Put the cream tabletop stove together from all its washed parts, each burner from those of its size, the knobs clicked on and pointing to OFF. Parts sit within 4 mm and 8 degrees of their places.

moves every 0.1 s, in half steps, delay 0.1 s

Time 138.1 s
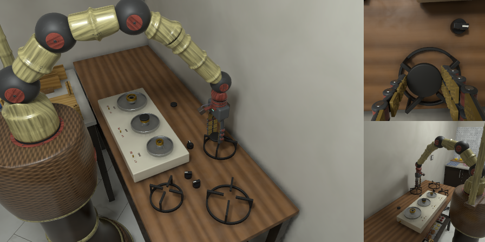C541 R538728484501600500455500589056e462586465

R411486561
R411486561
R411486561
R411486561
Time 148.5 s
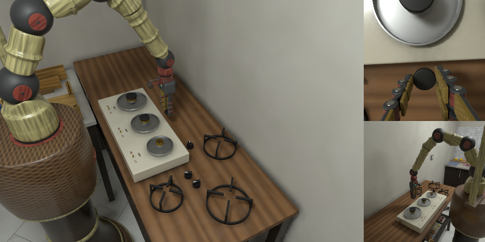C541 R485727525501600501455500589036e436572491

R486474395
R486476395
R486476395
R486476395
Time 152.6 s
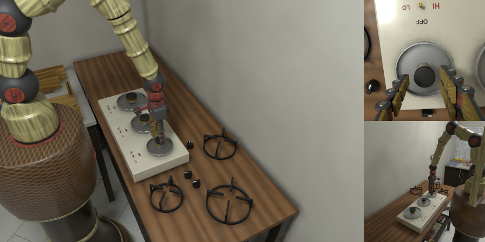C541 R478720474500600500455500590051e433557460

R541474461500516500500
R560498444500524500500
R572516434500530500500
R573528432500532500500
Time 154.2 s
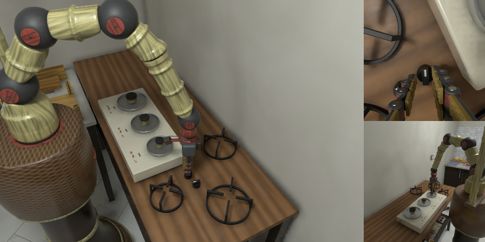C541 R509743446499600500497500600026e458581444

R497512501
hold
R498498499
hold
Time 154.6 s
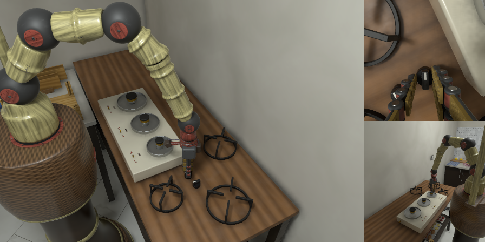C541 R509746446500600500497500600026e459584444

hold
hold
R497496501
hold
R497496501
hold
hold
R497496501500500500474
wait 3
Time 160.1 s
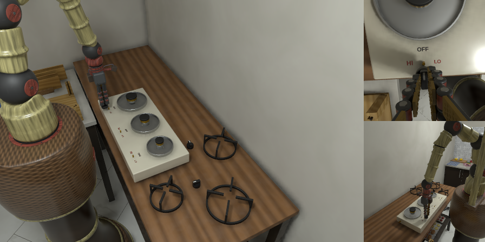C541 R404723541500600499544500410011e391557502

hold
hold
hold
R499498497
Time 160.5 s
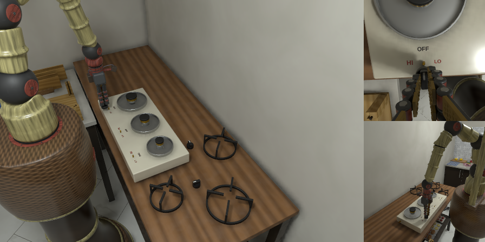C541 R404723541500600500545500411011e391557502

hold
hold
hold
R501498498
R504498500
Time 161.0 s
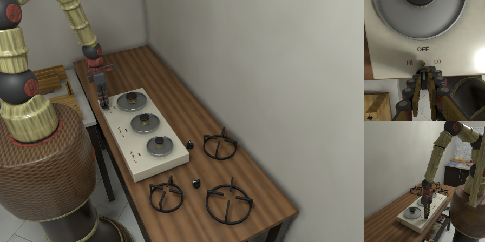C541 R404723541500600500545500411011e391557502

R508498502
R508498502
R508498502
R509498505501500498500
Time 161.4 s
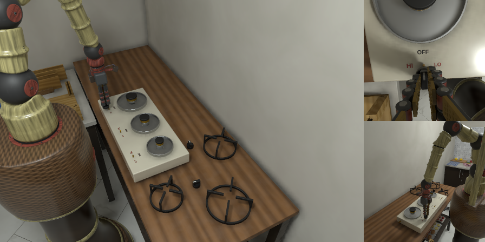C541 R406723541500600500545500411011e392558502

R509498505
R508498502
R504500500
R501504498
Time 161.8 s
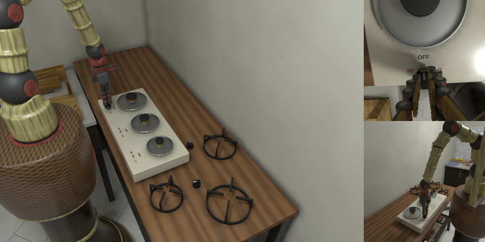C541 R408724543500600500545500411011e393558503

R499508497
R499508497
R499508497
R498506499
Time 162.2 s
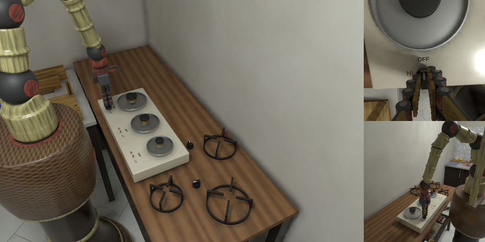C541 R408726543500600500545500411011e393560504

R498506499
R499508497
R497508496
R497510496
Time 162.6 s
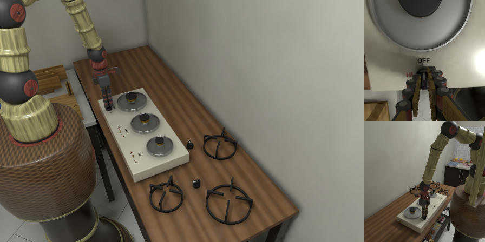C541 R408728543500600500545500411011e394561505

R497514496
R497518496
R497524496
R497528496
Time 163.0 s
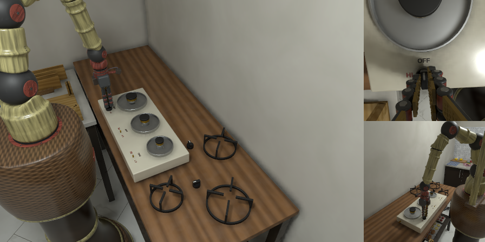C541 R408728543500600500545500411011e394562506

R500496500
R498496499
hold
hold
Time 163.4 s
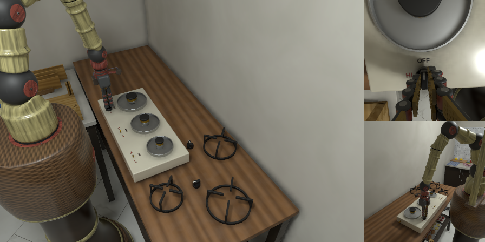C541 R408728543500600500545500411011e394562506

hold
hold
R497494496
hold
R497492496
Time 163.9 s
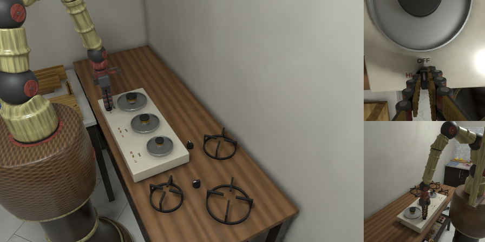C541 R408728543500600500545500411011e394562506

hold
hold
R497496496
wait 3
R499496497
hold
hold
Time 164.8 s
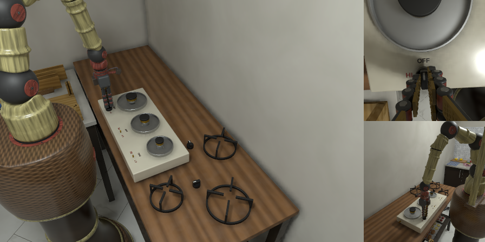C541 R408728543500600500545500411011e394561506

hold
R499496497500500500514
hold
hold
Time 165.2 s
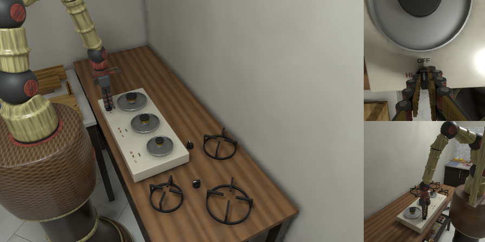C541 R408728543500600500545500411011e394562506

hold
hold
hold
hold
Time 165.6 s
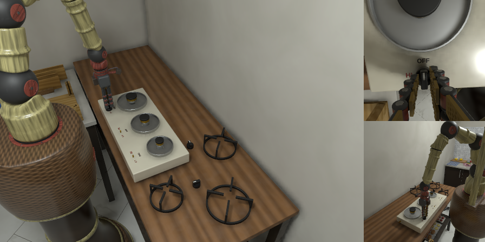C541 R409728543500600500545500411022e394562505

hold
R496492498
R497474496
R506456489500504500500
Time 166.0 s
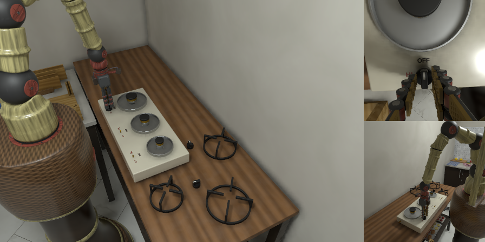C541 R408727543500600500545500411025e394561505

R528450470500518500500
R549454447500532500500
R566466431500544500500
R574480422500554500500
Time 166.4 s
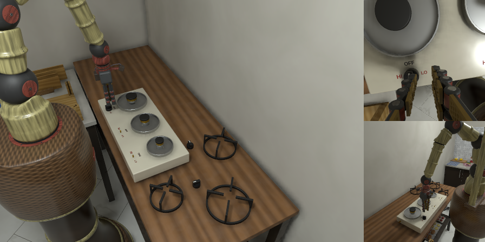C541 R416718535500600500529500404025e395554496

R578490419498560499500
R578492419498564499500
R578496419499568497500
R578498419499572497500
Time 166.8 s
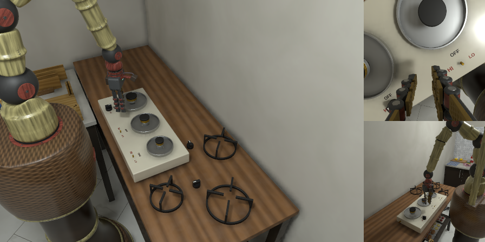C541 R433716518499600501484501401025e405551486

R575500420498574499500
R577500421498574499500
R576500423498574499500
R576500423498574499500
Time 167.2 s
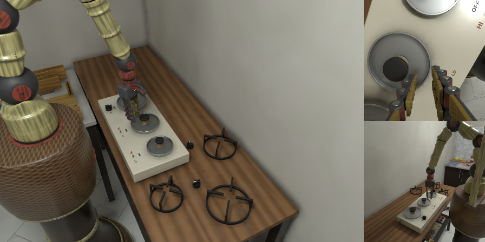C541 R450716501499600501435501424025e414551476

R573500423496574498500
R573500423496574498500
R575500424498574499500
R575500424498576499500
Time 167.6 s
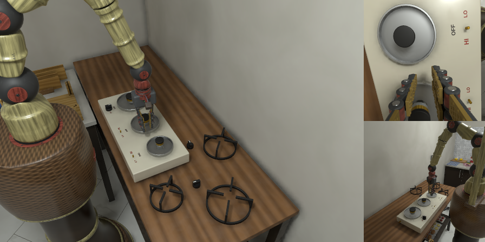C541 R466717485499600501405500469025e423553467

R576500423498576499500
R576500423498574499500
R577500421496574498500
R579500420496574498500
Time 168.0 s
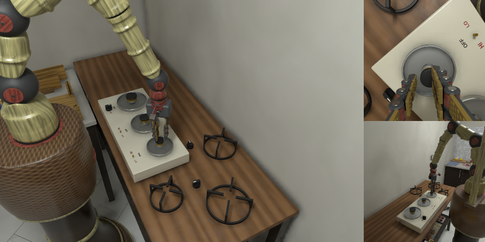C541 R483717469499600501403499524025e432556457

R578504419498572499500
R580508418498568499500
R579516420498562499500
R576526423498558499500
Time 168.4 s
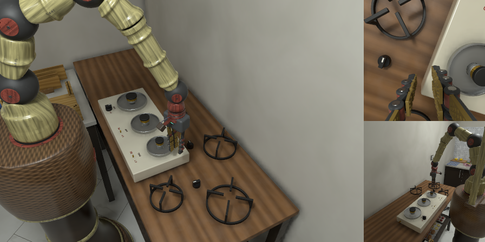C541 R500719452499600501428499569025e441561448

R571542427499552497500
R562558436499544497500
R546572452498530499500
R530578470496518498500
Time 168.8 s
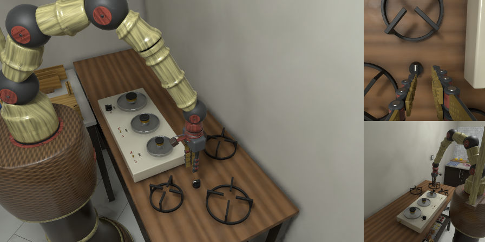C541 R515729437499600501457499590025e453572439

R513572489497510496500
R503556499
R496540503
R496526503
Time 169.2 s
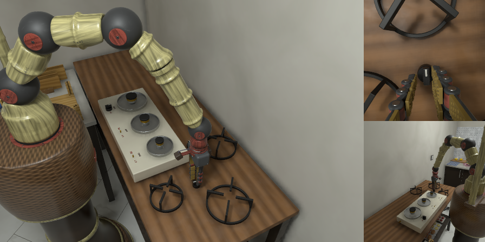C541 R518744434500600500463500593025e460585437

R497512501
hold
hold
hold
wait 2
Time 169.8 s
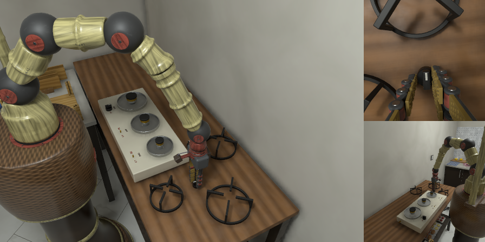C541 R518747434500600500463500593025e462588437

R497496505
hold
hold
R497496501500500500475
hold
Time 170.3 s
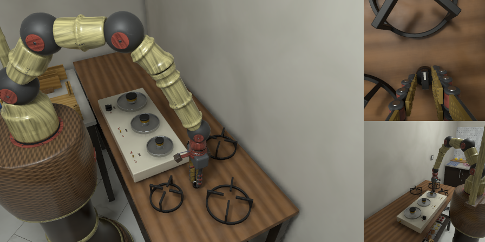C541 R518747435500600500463500593025e462588437

hold
hold
hold
hold
hold
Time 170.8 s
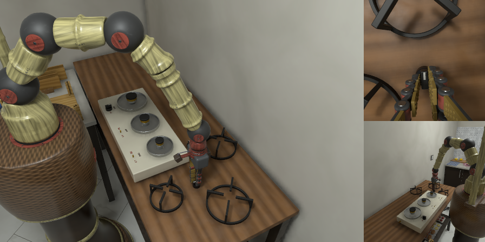C541 R518746435500600500463500593012e462588437

hold
hold
R497486501
R497466501
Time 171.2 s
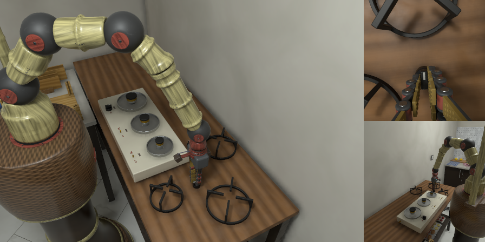C541 R518747435500600500463500593011e462588437

R494438503500496500500
R487414507500492500500
R473402517500484500500
R458404527499472502500
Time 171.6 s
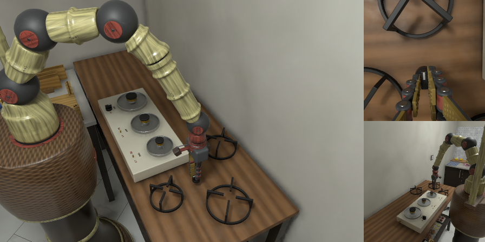C541 R517735435501600500460500592011e457578438

R443418538499456502500
R432434545501444503500
R428452550501436503500
R426468549501432503500
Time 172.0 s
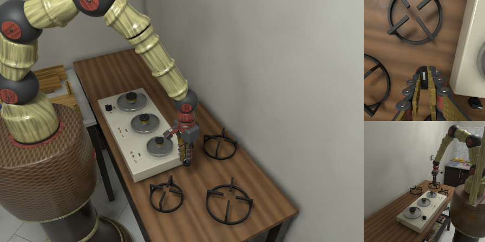C541 R506718443501600500434501575011e444562442

R430480546502430501500
R433486544502428501500
R434492542500430500500
R435496540500430500500
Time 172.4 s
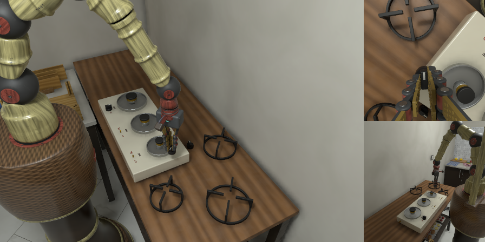C541 R491713453500600500405500533011e434555447

R437498541501430503500
R438498539501430503500
R439498538502430501500
R441496539503430499500
